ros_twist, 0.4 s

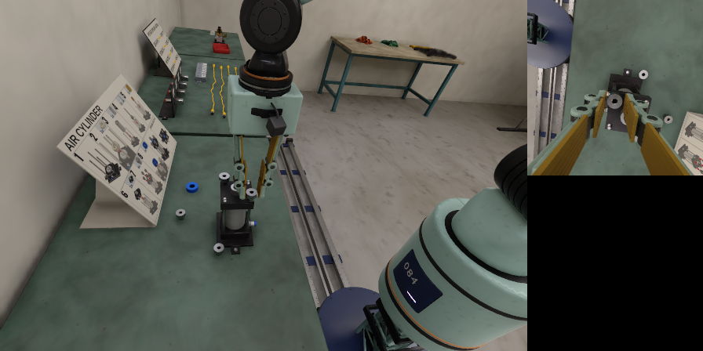R 578 -161 1038, 0 0 -100, 100 4 0, 32. Camera 660 254 1433, -19 -74 -64, -98 14 12

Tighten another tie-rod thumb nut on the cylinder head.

twist: {linear: {x: 0.001, y: 0.000, z: -0.001}, angular: {x: 0.00, y: 0.00, z: 1.53}}
gripper: {position: 0.032}
